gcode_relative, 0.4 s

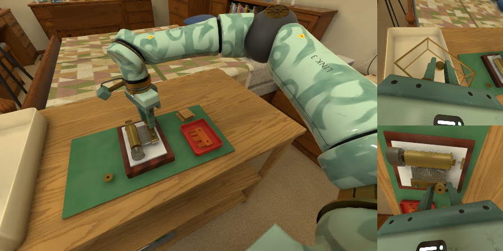R 578 -115 887, 0 0 -100, 98 21 0, 35. L 608 324 993, 74 -36 -57, -44 -90 0, 21. Base. Head -31 45. Camera 206 -42 1224, 60 -37 -71, -52 -86 0

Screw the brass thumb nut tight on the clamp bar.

T1 G91 G1 X0.0 Y-0.2 Z-0.3 A0.0 B0.0 C18.6 S13.2
T2 G91 G1 X0.0 Y0.0 Z0.0 A0.0 B0.0 C0.0 S0.1
